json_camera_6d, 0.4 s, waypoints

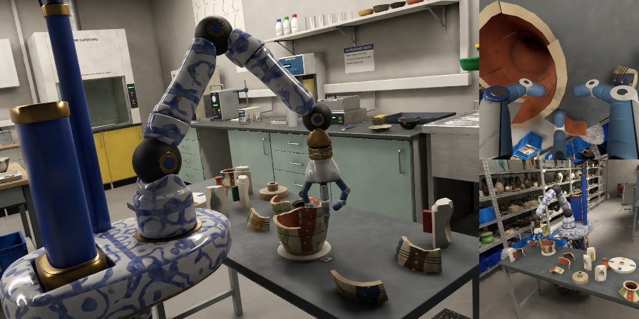R 227 140 1054, 13 97 20, 76 3 -65, 45, tips 0 -30 133, 26 15 133, -26 16 133. Base. Camera 499, -13 -97 -20
{"arm": {"position": [0.227, 0.140, 1.054], "rotation": [0.640, -0.235, 0.732, 0.757, 0.031, -0.652], "gripper": 0.045, "thumb": [0.000, -0.030, 0.133], "index": [0.026, 0.015, 0.133], "middle": [-0.026, 0.016, 0.133]}, "base": [0.000, 0.000, 0.000]}

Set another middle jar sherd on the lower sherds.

{"arm": {"position": [0.221, 0.102, 1.041], "rotation": [0.683, -0.239, 0.690, 0.720, 0.059, -0.692], "gripper": 0.045, "thumb": [0.000, -0.031, 0.133], "index": [0.027, 0.015, 0.133], "middle": [-0.026, 0.016, 0.132]}, "base": [0.000, 0.000, 0.000]}
